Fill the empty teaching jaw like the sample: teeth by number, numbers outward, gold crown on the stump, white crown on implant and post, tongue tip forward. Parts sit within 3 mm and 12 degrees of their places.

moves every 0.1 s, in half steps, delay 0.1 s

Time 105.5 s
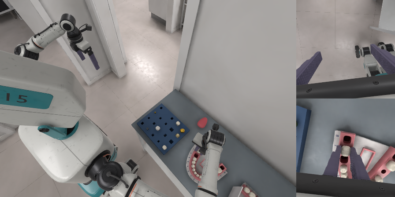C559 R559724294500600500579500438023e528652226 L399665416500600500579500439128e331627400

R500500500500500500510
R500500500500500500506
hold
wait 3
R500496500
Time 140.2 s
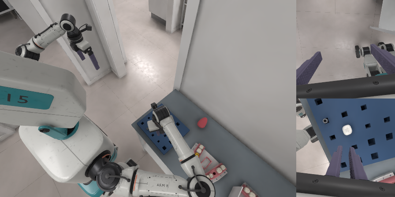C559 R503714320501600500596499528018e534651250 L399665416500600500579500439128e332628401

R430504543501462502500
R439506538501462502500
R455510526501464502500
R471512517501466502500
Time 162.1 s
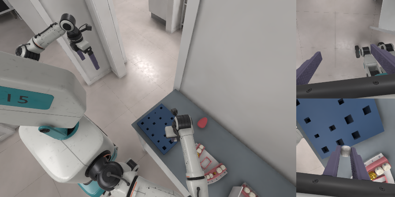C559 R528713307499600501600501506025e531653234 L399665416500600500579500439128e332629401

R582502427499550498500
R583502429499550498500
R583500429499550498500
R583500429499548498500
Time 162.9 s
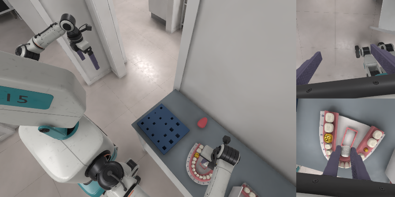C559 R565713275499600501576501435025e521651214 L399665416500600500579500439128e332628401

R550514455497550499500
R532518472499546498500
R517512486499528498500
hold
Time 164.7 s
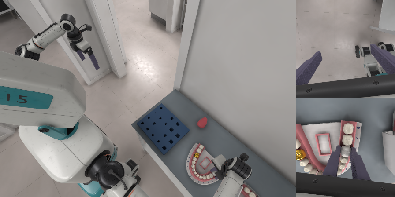C559 R575723266500600500547500412025e521651214 L399665416500600500579500439128e332628401

hold
hold
R500502500500500500510
R500502500500500500508
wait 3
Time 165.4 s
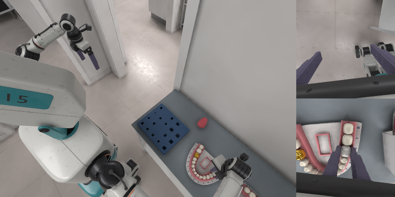C559 R575723266500600500547500412031e521651214 L399665416500600500579500439128e332628401

hold
R500498500
R500484500500496500500
R501466502500490500503
R501464509500474500500
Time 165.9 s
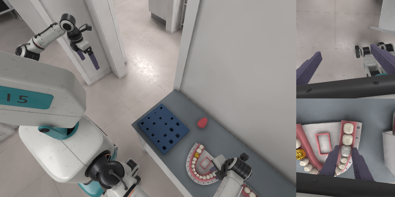C559 R574722266500600500548500412033e521651214 L399665416500600500579500439128e332628401

R500470521500456500506
R499480531500446500500
R498488540500444500509
R498494545500444500500
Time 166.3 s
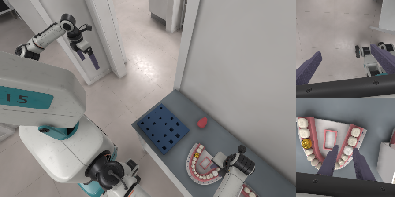C559 R574715270500600500572500430039e522651216 L399665416500600500579500439128e332628401

R500498548500444500503
R500500548500446500500
R499500547500446500503
R499500547500444500500
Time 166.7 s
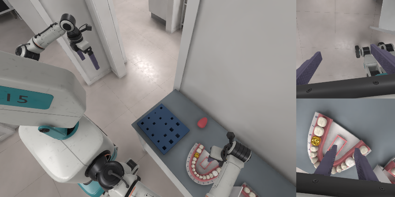C559 R574714280500600500594500467045e526653223 L399665416500600500579500439128e332628401

R500500548500444500503
R500500548502444499500
R499500547502444499503
R499500547500444500500e514496536
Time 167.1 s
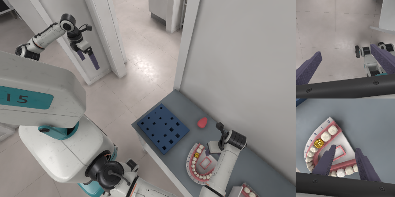C559 R574714291500600500600500509051e530655231 L399665416500600500579500439128e332628401

R499500549500444500500e511500540
R499498549500446500500e509500536
R498502545500446500505e510504541
R501500546502444499500e510506541
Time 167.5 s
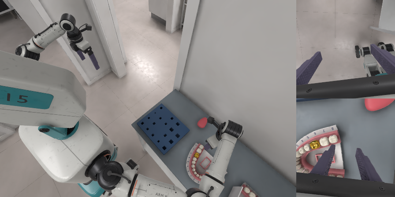C559 R574714302500600500587500550054e532655240 L399665416500600500579500439128e332628401

R499502547500444500503e507502540
R499500549500444500500
R499500549500444500500
R499500547502444499500
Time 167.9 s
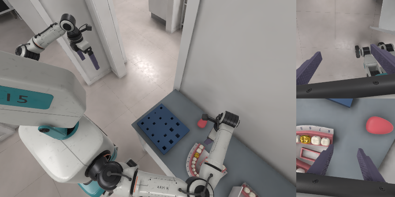C559 R574714312500600500558500582062e534655249 L399665416500600500579500439128e332628401

R499500547502444499500
R499500547500444500500
R499502547500446500500
R501502546502446499500
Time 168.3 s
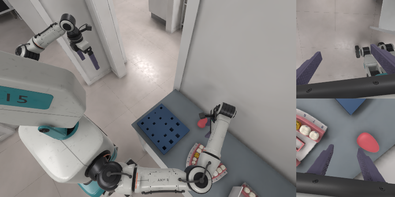C559 R574714322499600500518500598062e535655259 L399665416500600500579500439128e332628401

R499502542502444499500
R499502538501444497500
R499504535499444498500
R500504528500444500500
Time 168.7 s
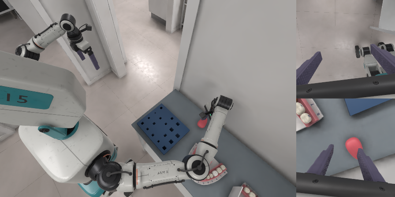C559 R574715332500600500476500597062e534655268 L399665416500600500579500439128e332628401

R500506523502444499500
R501506518502444499500
R500508512500446500500
R500506507500464500500
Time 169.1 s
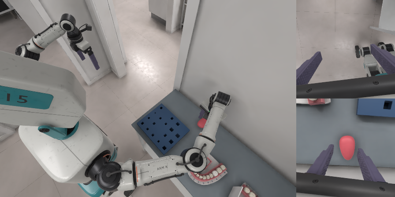C559 R574716337500600500437500578062e533655274 L399665416500600500579500439128e332628401

hold
R500500500500498500500
hold
R500500500
R498512501
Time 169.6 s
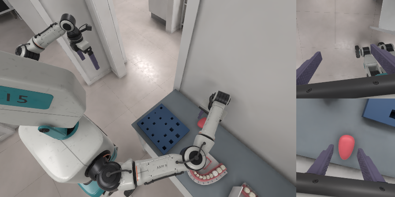C559 R574717338500600500425500566062e533655275 L399665416500600500579500439128e332628401

R497528499499498498500
R497538499
R500538500
R500534500
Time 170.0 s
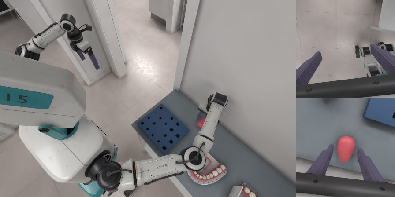C559 R573722338500600500425501566062e533657275 L399665416500600500579500439128e332628401

R500528500
R500522500
R500516500
R500508500
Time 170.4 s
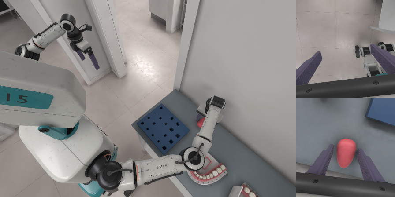C559 R573728338500600500425501566062e533660275 L399665416500600500579500439128e332628401

R500504500
R500500500500500500482
hold
hold
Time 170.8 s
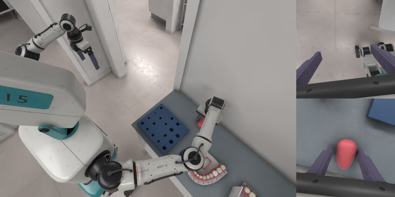C559 R573729338500600500425501566062e532661275 L399665416500600500579500439128e332628401

hold
hold
hold
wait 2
R500476500
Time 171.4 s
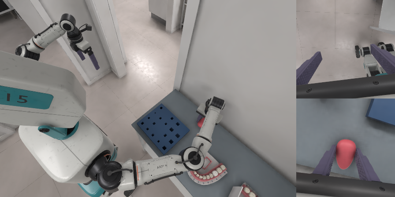C559 R573729338500600500425501566048e532661275 L399665416500600500579500439128e332628401

R500452500500504500500
R499442498500518500500
R500446496500534500500
R500452488501548502500
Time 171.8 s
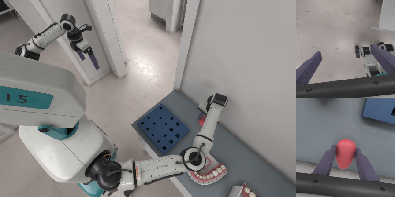C559 R573720338501600500431501573048e533657274 L399665416500600500579500439128e332628401

R500460479501556502500
R499470470498558501500
R498476464498556501500
R495484459500556500500
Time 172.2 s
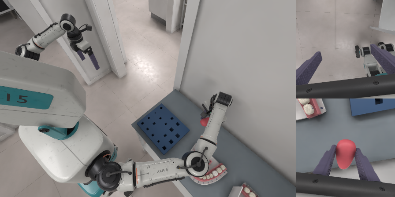C559 R573712333500600500467500594048e534654270 L399665416500600500579500439128e332628401

R496492456500558500500
R496498454499558503500
R496500454499558503500
R496500456500558500500
